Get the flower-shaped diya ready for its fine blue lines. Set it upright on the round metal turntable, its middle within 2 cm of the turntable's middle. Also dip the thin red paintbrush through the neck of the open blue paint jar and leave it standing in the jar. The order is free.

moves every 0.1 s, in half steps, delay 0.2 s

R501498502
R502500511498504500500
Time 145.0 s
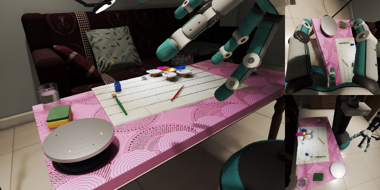C523 R516509321432566533546502589158t500410647i585472647m553573647r447573647l415472647e592375328

R502504525494510501500
R502510544488518499500
R505512559484524498500
R505514567482528498500
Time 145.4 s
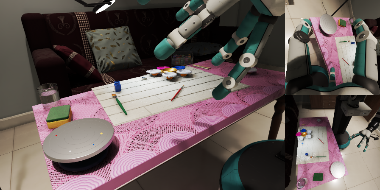C523 R517510326435567535552506585158t500410647i585472647m553573647r447573647l415472647e591375329

R506516571482532500500
R506518573484532500500
R504516571484532500500
R505516569484534500500
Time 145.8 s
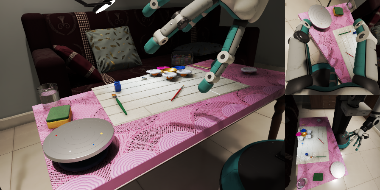C523 R518514341444573540570516569158t500410647i585472647m553573647r447573647l415472647e588375335

R506516571484534500500
R507516569483532502500
R505516569485534503500
R505514569485534501500
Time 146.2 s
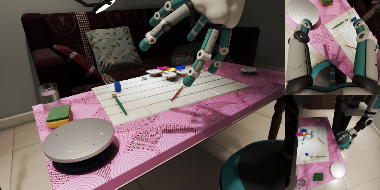C523 R519518357454578542585525547158t500410647i585472647m553573647r447573647l415472647e585375342

R505514567485534503500
R505512569485534503500
R505512569485534503500
R507512567487534503500
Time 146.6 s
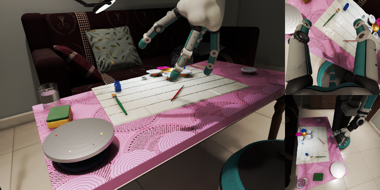C523 R520521372464583544593530520158t500410647i585472647m553573647r447573647l415472647e581376350

R507512567487534503500
R505510567487534503500
R505510569487534505500
R505510569487534505500
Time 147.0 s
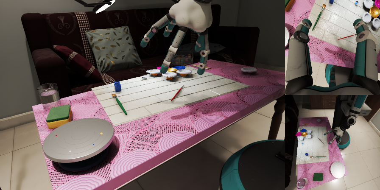C523 R522525386474587543594532492158t500410647i585472647m553573647r447573647l415472647e579377358

R507510569487534503500
R505510569489534504500
R507510569488534506500
R507510569487534505500
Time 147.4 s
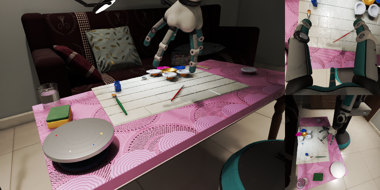C523 R523527401482590540587533464158t500410647i585472647m553573647r447573647l415472647e577379368

R507510569487534505500
R506512571489534504500
R506512571489534504500
R506512571488534506500
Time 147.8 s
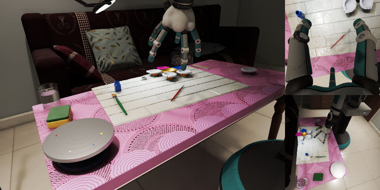C523 R524530417489593534573531440158t500410647i585472647m553573647r447573647l415472647e576382378

R506514573488534506500
R506516573489534504500
R508518574489534504500
R507520576488534506500
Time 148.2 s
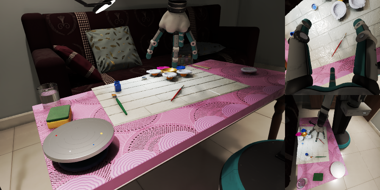C523 R525534433494596528554527420158t500410647i585472647m553573647r447573647l415472647e575387388

R507520576488534506500
R507522576489536504500
R507524578491536504500
R506526579491534504500
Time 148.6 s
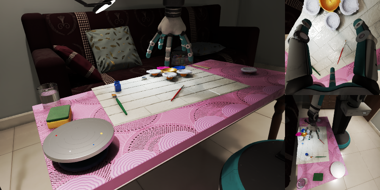C523 R526539449497598520530520406158t500410647i585472647m553573647r447573647l415472647e575395400

R508526580489534504500
R508526580489534504500
R508526580489534504500
R507526578489532504500
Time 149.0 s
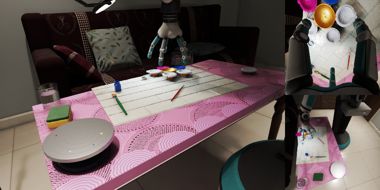C523 R528545467499599512503512401158t500410647i585472647m553573647r447573647l415472647e575406412

R506524571491530504500
R505518557493524503500
R505512540496518501500
R503506523498510501500
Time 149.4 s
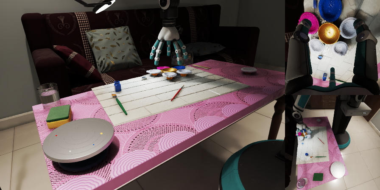C523 R529551482498600504481503402158t500410647i585472647m553573647r447573647l415472647e577419421

hold
hold
hold
hold
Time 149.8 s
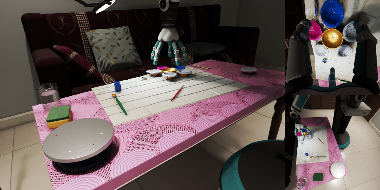C523 R529552485498600502477502403158t500410647i585472647m553573647r447573647l415472647e577422423

hold
hold
R502496499
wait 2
R500502500
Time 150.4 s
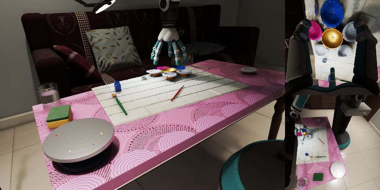C523 R529552485498600503477502403158t500410647i585472647m553573647r447573647l415472647e577421423

R507514506
R513530513
R513540513
R510544509
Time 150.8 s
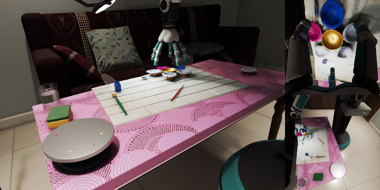C523 R531555487498600503477502403158t500410647i585472647m553573647r447573647l415472647e577424425

R505542503
R502538500t500502500i498501500m499499500r501499500l502501500
R500534498t500505500i495502500m497496500r503496500l505502500
R500526498t500508500i492503500m495493500r505493500l508503500
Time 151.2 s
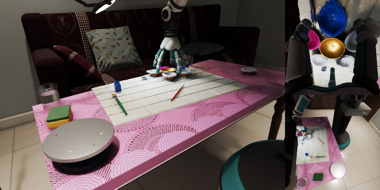C523 R532565488498600502477502403158t500411647i585472647m553572647r447572647l415472647e577432427

R500514498t500504500i496501500m498496500r502496500l504501500
Rt500503500i496501500m498497500r502497500l504501500
Rt500502500i497501500m498497500r502497500l503501500
Rt500503500i496501500m497496500r503496500l505502500
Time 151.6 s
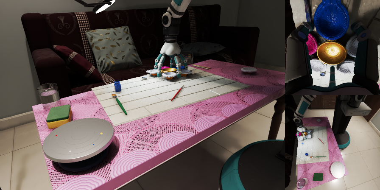C523 R532569488498600503477502403149t500417647i578475647m549566647r451566647l422475647e577435427

Rt500506500i494502500m496494500r504494500l507502500
Rt500508500i492503500m495493500r505493500l509503500
Rt500509500i490503500m494492500r506492500l510504500
R500498500t500508500i490503500m493492500r507492500l511504500
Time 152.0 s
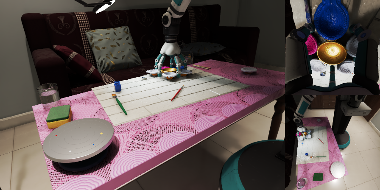C523 R532569488498600503477502403134t500424647i571477647m544560647r456560647l429477647e577435427

Rt500507500i490503500m493492500r507492500l511504500
Rt500506500i490503500m493491500r506491500l511504500
Rt500507500i490503500m493491500r506491500l511504500
Rt500508500i489504500m493491500r506491500l511504500
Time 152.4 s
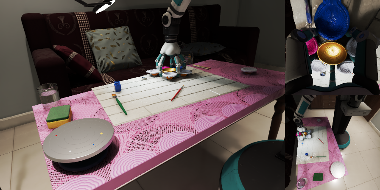C523 R532569488498600503477502403111t500433647i559481647m537550647r464550647l442481647e577435427

Rt500508500i489504500m493491500r507491500l511504500
Rt500508500i489504500m493491500r507490500l510504500
Rt500508500i495502500m497496500r503496500l505502500
Rt500510500i495501500m497496500r503496500l500500499
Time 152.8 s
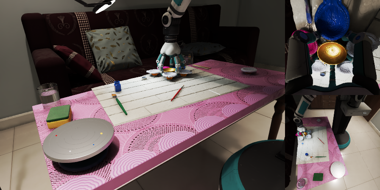C523 R532569488498600503477502403087t500443647i546485647m529540647r471539647l454485647e577435427

R500498498t500511500r500499500l499500500
Rt500501499i495501499m497496499r503495499l505502499
Rt500501498i492503497m494493497r506492497l511504498
Rt500500498i491503497m494493497r507491497l512504497
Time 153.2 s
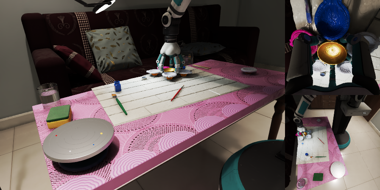C523 R532569488498600503477502403076t500454647i542486647m527536647r473537647l454485647e577435427

Rt500502499l510504498
Rt500501500
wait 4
R500494500
hold
hold
hold
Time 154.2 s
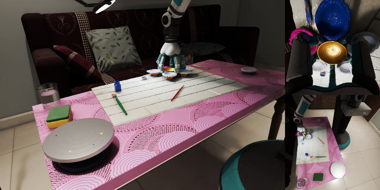C523 R532569488498600503477502403072t500453645i539487646m525533645r474535646l457484646e577435427

R500480500
R500462500
R500442498
R501430494
R491424477i495502499
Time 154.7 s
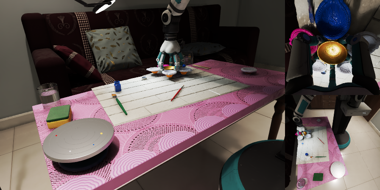C523 R532564489498600503477502403070t500453645i538487646m524532645r475534646l458485646e577430426

R479430456500498500500
R467454431m498499500
R460480415500496500500
R456496406498494500500
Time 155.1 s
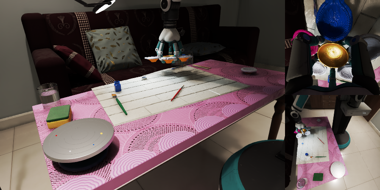C523 R529549482497600503477503403066t500454645i535489645m522530644r478532645l462486646e576416420

R454498405498494500500
R454496405500494500500
R456496406500494500500
R456496408500494500500
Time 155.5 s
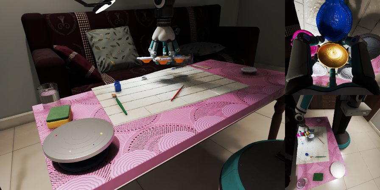C523 R519549461498600503481502402066t500454645i535489645m522530645r478532645l462486646e570411410

R456498408498494500500
R456496406498492500500
R456496406500492500500
R456496406500492502500
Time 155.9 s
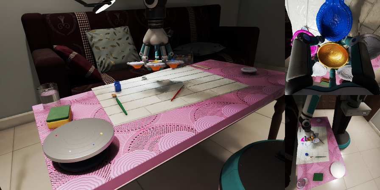C523 R509549441498600503486503401066t500454645i535489645m522530645r478532645l462486646e564408400

R456496408498492501500
R458496408498492500500
R458498406500492500500
R456496406500492500500
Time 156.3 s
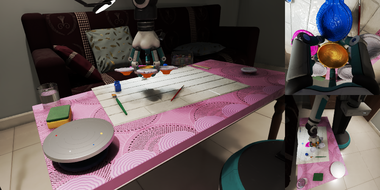C523 R499549420498600503492502400066t500454645i535489645m522530645r478532645l462486646e558407389

R456496408500492502500
R456496408500492502500
R458496406498494500500
R458496406498494500500
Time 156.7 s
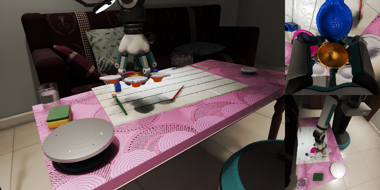C523 R489549400497600503498503400066t500454645i535489645m522530645r478532645l462486646e553409378

R456496408500494502500
R456496408500494502500
R456496408500494500500
R456496408500494500500
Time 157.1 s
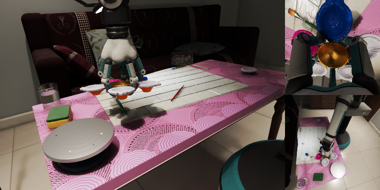C523 R479549379497600503503503400066t500454645i535489645m522530645r478532645l462486646e549412366

R458496406498494501500
R458496406498496501500
R458496408500496502500
R462502417
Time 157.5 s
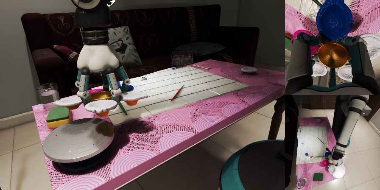C523 R469549358497600502507503400066t500454645i535489645m522530645r478532645l462486646e546419356

R467508431500498500500
R481518459
R493524484
R500514498498500501500
